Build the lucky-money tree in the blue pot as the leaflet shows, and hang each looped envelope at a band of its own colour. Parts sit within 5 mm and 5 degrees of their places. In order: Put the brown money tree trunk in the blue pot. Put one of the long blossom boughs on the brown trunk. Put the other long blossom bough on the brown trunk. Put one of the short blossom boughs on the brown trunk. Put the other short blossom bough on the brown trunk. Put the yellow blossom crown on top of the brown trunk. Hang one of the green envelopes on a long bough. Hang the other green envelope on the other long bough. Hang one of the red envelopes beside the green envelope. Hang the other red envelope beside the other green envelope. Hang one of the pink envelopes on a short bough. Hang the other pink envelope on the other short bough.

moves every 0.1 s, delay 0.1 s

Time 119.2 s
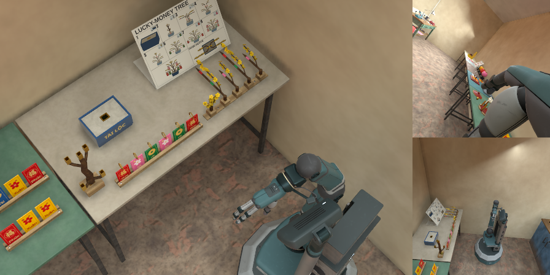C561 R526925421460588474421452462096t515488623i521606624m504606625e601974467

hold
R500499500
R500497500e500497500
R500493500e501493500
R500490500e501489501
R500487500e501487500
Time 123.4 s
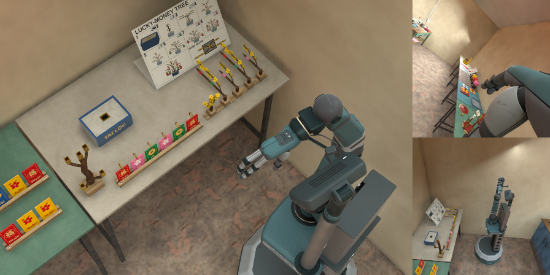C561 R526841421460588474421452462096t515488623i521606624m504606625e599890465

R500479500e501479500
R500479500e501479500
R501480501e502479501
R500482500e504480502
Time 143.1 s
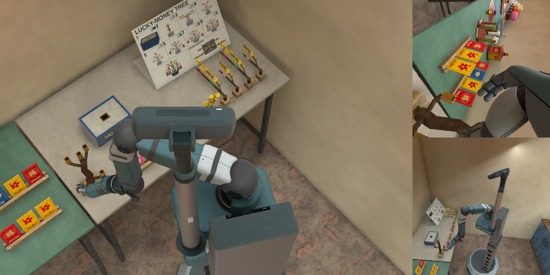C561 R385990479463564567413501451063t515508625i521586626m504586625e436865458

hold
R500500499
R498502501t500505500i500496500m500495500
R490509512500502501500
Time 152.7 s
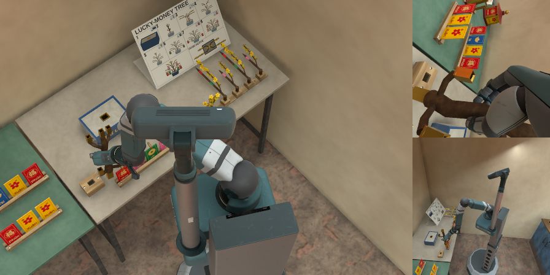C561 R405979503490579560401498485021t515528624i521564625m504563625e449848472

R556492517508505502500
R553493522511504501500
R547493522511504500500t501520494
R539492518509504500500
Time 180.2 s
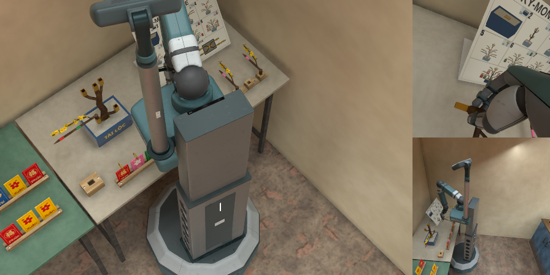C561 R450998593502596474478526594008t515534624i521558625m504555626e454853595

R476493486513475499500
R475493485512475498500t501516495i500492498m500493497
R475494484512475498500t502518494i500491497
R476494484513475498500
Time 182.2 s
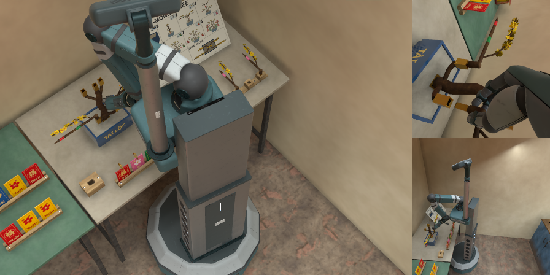C561 R399986567480569570405503470007t516535624i522559625m504555626e405865558

hold
R499501502495503497500
R498504503491505494500
R498510503t500513496i499492497m501495497
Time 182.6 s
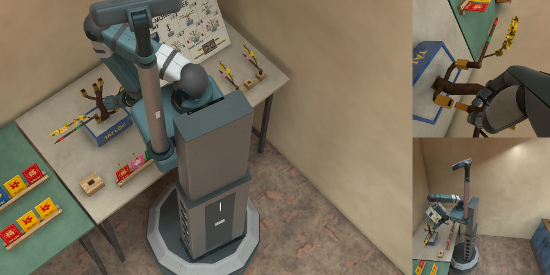C561 R399987568485574565404504474007t516535624i522559625m504555626e406861558

R500516501498501498500t500514496i499491497
R500518500
R500517500i499492497
R500511500
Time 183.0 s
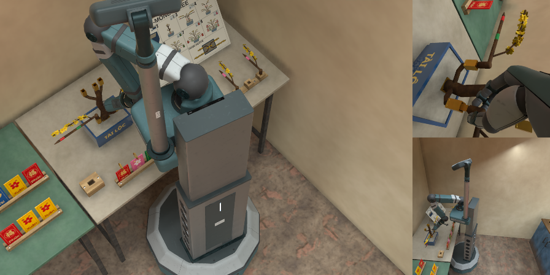C561 R399995568487576564403506474007t516535625i521559625m504555626e405868559

Rt500514495i499491497m500494497
Rt501515495
hold
hold
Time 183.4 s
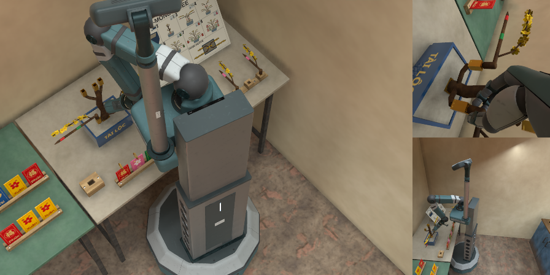C561 R399996568487576564404505474007t516535625i521559625m504555626e404869559

Rt501515495i499490497
hold
Rt500512496i500493497m501495498
Rt500504499i500498499m500498499
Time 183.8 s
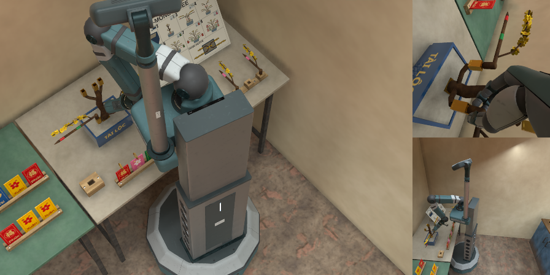C561 R399996568487576564404505474007t516535625i521559625m504555626e404869559

R500500499t500499500i500501500m500501500
R501499499t500497500i500503500m500503500
R502499497t500495500i500505500m500505500
R504496488500497500500t500484500i500518500m500519500
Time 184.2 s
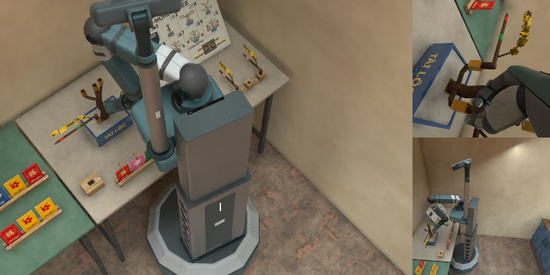C561 R399995567487576564404505474013t516532625i521562625m504558626e404869559

R508493479499496500500t499481499m500521499
R517496479495501502500t499487499i500511500m500515499
R525502485490508503500t499496499
R529507495486516503500
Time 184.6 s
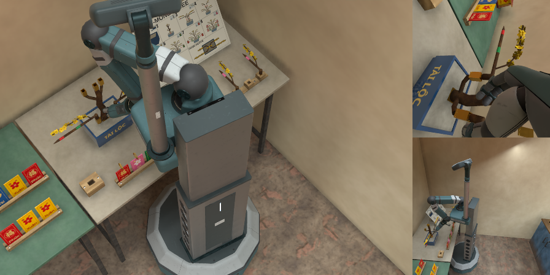C561 R405994559486580559403501476046t515516624i521577625m504577625e402871556

R529508503484521502500
R527506508484523502500
R525505509484524501500
R523504511484524500500
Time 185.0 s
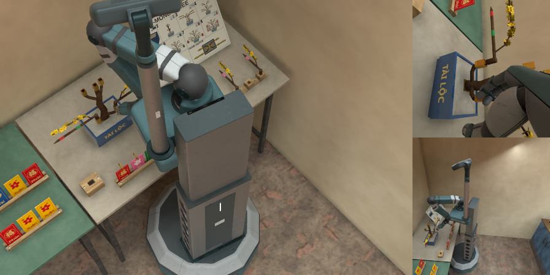C561 R417998560499592540401495509045t515517624i521577625m504577625e407874565

R522502512485524500500
R522501513486524500500
R521501513486525499500
R520501514486525499500
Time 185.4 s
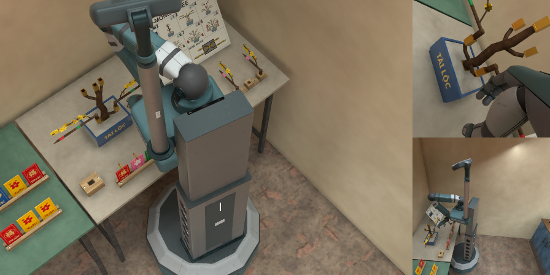C561 R427999564509598517411501545045t515517624i521577625m504577625e415870575

R519500514486525499500
R519499514487525500500
R519499514487525500500
R519499515487526499500
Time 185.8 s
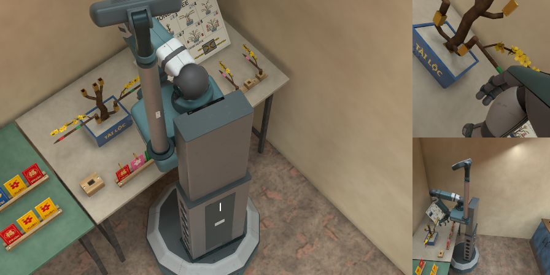C561 R435999568511599493434512574045t515517624i521577625m504577625e426864584

R519499515487526499500
R519499515488526499500
R519499515489525499500
R519499514489525499500
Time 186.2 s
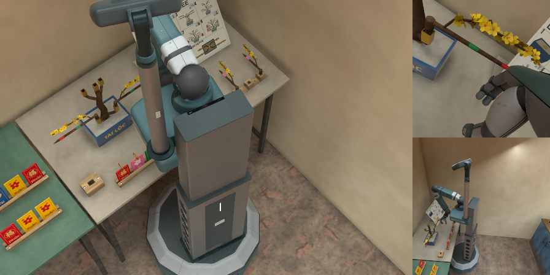C561 R443998573504596471466528590045t515517624i521577625m504577625e439857590

R520499514488526499500
R520499515488526499500
R521499514489526499500
R521499514489526499500
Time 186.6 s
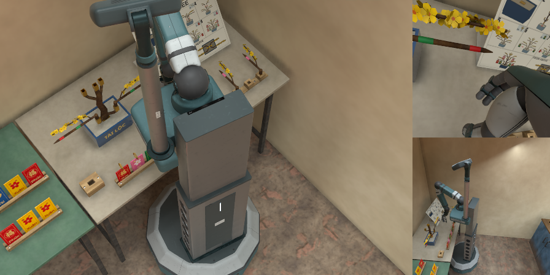C561 R450998578490589456502544590045t515517624i521577625m504577625e452853594

R521499514489526499500
R521499514489525498500
R522499513489526498500
R522500513489526498500
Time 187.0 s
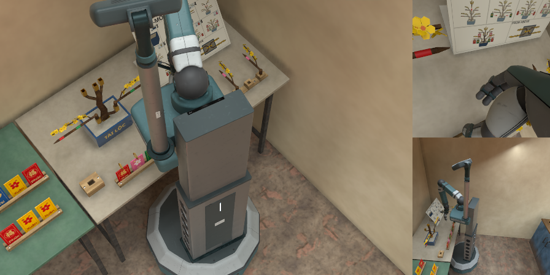C561 R458997583472582449536558573045t515517624i521577625m504577625e464850596

R521500513489526498500
R521501512489526498500
R521501512489526497500
R521501512489525497500
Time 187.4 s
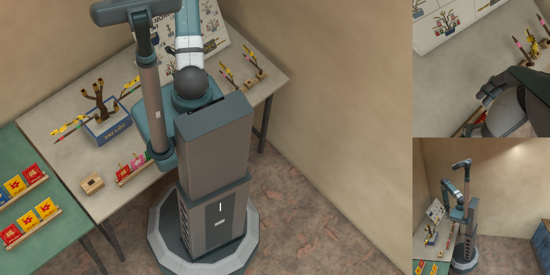C561 R468997588454574451561566543045t515517624i521577625m504577625e476850598

R520501512489525497500
R521502512489525496500
R522503512489526496500
R523503511488526495500
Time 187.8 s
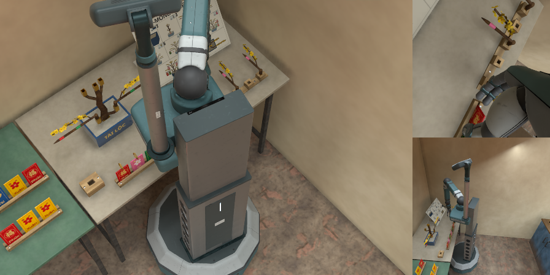C561 R477998593440569459574567505045t515517624i521577625m504577625e487854599

R523503511488525495500
R523504511488525495500
R524505511488525494500
R526506511488524494500
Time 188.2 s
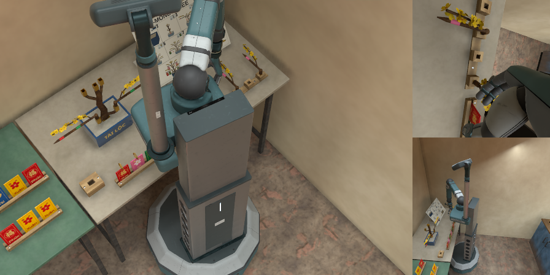C561 R490999599431567473572557460045t515517624i521577625m504577625e498860599

R528507511488524493500
R529508510488524493500
R529509510487524492500
R530511510487524491500
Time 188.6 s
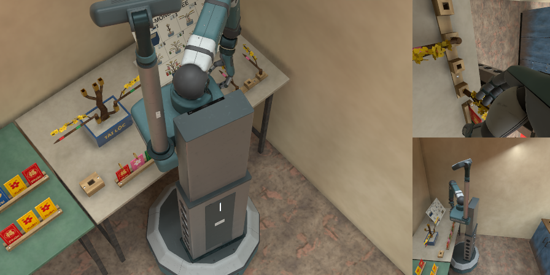C561 R501999603430570484558542430045t515517624i521577625m504577625e508869599

R532512510487524491500
R534513510487523491500
R535515509487523490500
R536518508487523489500
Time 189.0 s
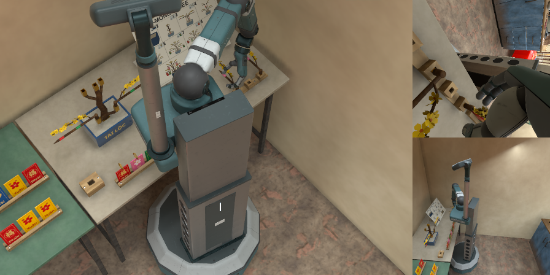C561 R518999607437577494529516406045t515517624i521577625m504577625e518884596

R536519508488522489500
R531519506490518491500
R524518504493514492500
R514511502496508495500
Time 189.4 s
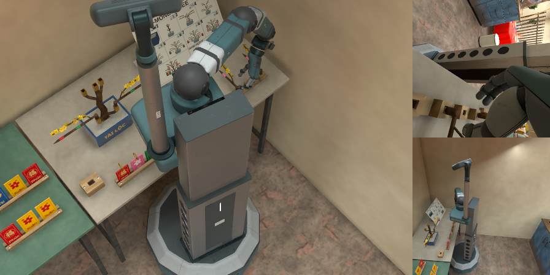C561 R530999609445583497507501400045t515517624i521577625m504577625e524902591

hold
R500501501
hold
hold
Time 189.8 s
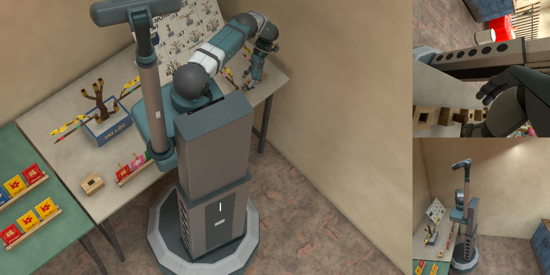C561 R532999609446584497505500400045t515517624i521577625m504577625e524904591

R494510500500498500500t500504500i500495500m500495500
R488520500500497500500
R487522499500497500500t500504500i500495500m500495500
R489517499501497500500t500503500i500495500m500495500
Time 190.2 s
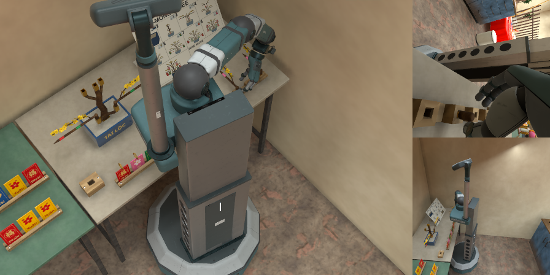C561 R528999609446584495508500400037t515520624i521573625m504572625e521911591

R492514499501498500500t500503500i500495500m500495500
R493511499500498500500t500503500i500495500m500495500
R496507499500499500500t500503500i500495500m500495500
R499502500t500503500i500495500m500495500
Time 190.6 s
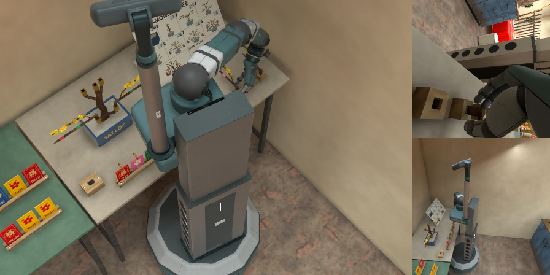C561 R525999609446584494511500401028t515523624i521567625m504567625e518915590

Rt500500501i500495500m500495500
Rt500498500i500495500m500495500
Rt500497500i500495500m500495500
Ri500495500m500495500
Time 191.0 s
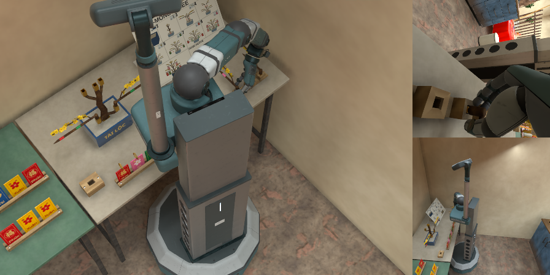C561 R525999609446584494511500401023t515523624i521561626m504560625e518915590

Ri500499500m500495500
Ri500501500m500495500
Rt500503500i500497499m500499499
Rt500507499i500494498m501499498
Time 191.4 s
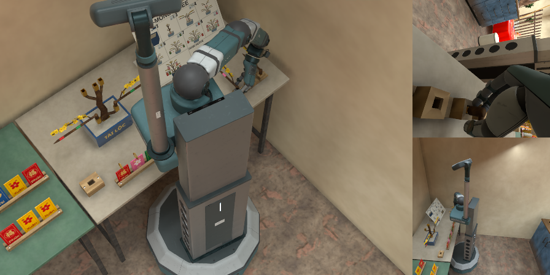C561 R525999609446584495511500401022t515522624i521561626m504557626e518914590

Rt501512498i499491497m501498498
Rt501513497i499490497m501496498
Rt501509498
Rt500506499i500490497m500496499
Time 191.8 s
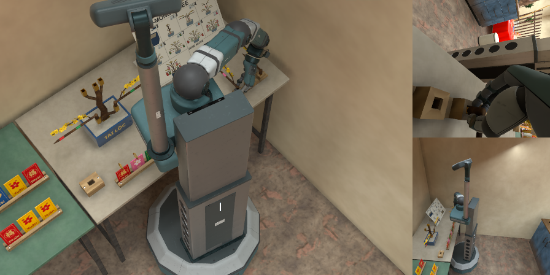C561 R525999608446584494511500401008t516533623i522558625m504555625e518915590

hold
Ri499490497
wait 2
R500498501
R500496501
R500490501
R499483501
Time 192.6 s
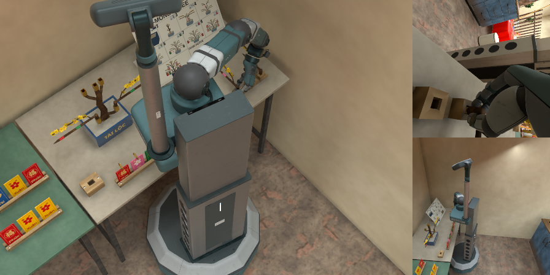C561 R525999608446584494510500401008t516533623i521558626m504555625e519912591

R495478500501497501500
R488476498503493504500t500507498
R475474496507486507500t500510497i500491497m500496499
R463473494509480509500i500491497
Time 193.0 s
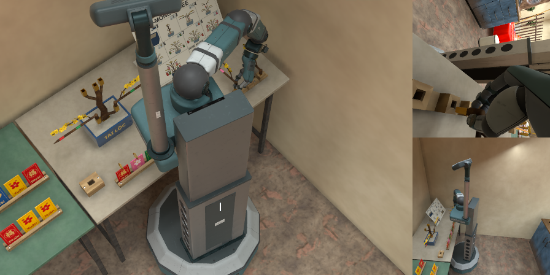C561 R521999608444582494518505402009t515531623i521556625m504554624e517896596

R458473492511477511500
R459475492511475511500
R461476493511475511500
R463477493511475511500
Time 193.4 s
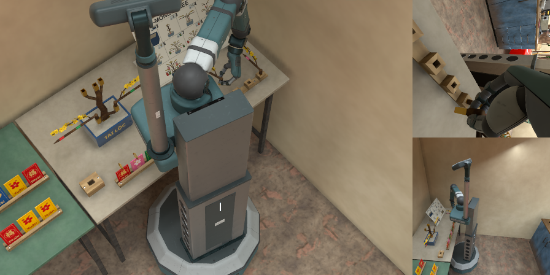C561 R503999605436575486548525416008t515531623i522555625m504553625e506876601

R465477493511475510500
R466478493511475510500
R468478494511475509500t502511497
R470479494510475509500
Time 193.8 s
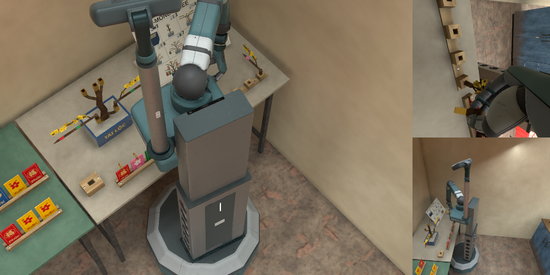C561 R487998603433570473570546445008t515531623i522555625m504553625e493861600

R471480494510474509500
R472481495510474509500
R473481495511474508500
R474481494511474508500
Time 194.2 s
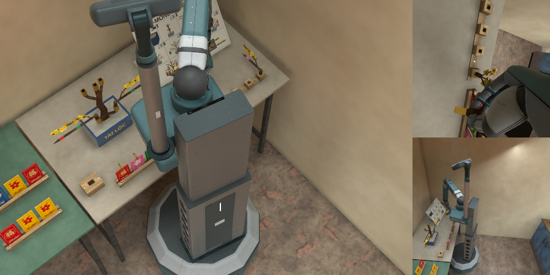C561 R473989600439567459578561483008t515531623i522555625m504553625e481849597

R475482494510474507500
R475483495510474507500
R476483495511474506500
R477483494511474506500
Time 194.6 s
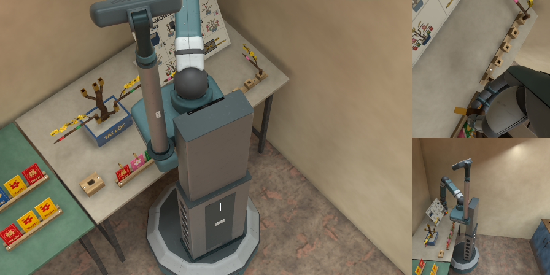C561 R462982598451570448570567524008t515531623i522555625m504553625e470838590

R478484494510474506500
R478485495510474505500
R478486495511474505500
R478486494511474505500
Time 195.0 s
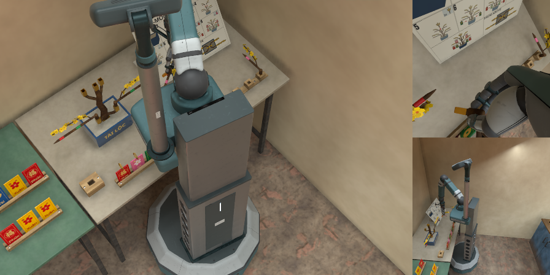C561 R452975595467575443548565559008t515531623i522555625m504553625e463830583

R478487493511474504500
R478487493511474504500
R477488493511473503500
R476488493511474503500
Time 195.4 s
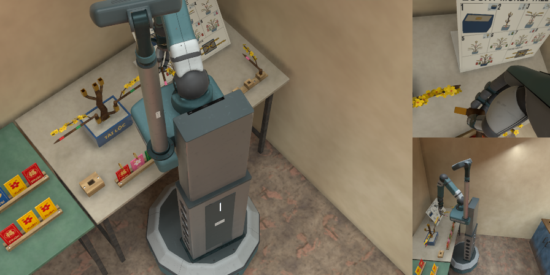C561 R443970593485583447516555582008t515531623i522555625m504553625e457824574

R476489492512474503500
R476490492512474503500t503511497
R475490491512474502500
R475490491512474502500
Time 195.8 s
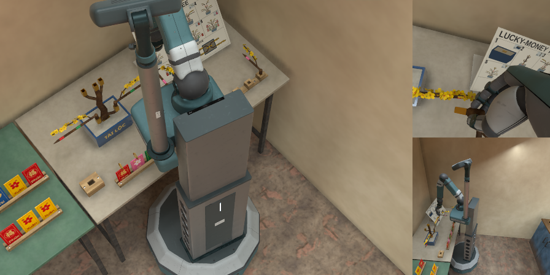C561 R434965591501592460479539590008t516531623i522555625m504553625e452820567

R475491490512474502500
R474492490512474501500
R474493490513474501500
R474493490513474501500
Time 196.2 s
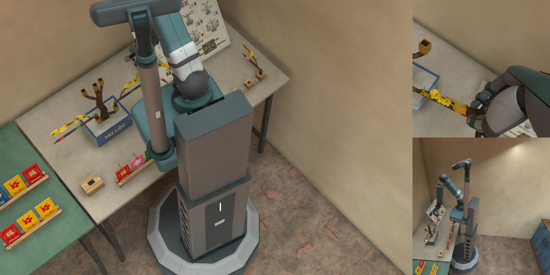C561 R422961588512598484441521578008t516531623i522555625m504553625e448818561

R473494490513475501500
R473494490514475501500
R473495489514475500500
R472496489514475500500
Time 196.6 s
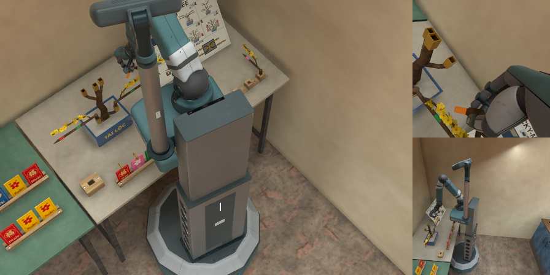C561 R411959586514599510415507553008t516531623i522555625m504553625e442818556

R471496489515475500500
R470497489516475500500
R469498489516476500500
R468499489516476499500
